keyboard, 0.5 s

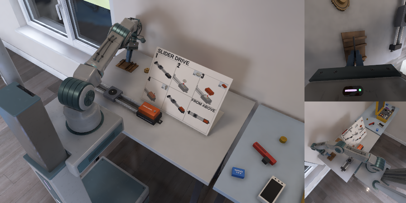R -149 925 1256, -20 87 -45, -48 -48 -73, 4. Base. Camera 960, 0 72 69, 100 0 0

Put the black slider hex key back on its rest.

> a1 f8 w1 k1 q1 z15
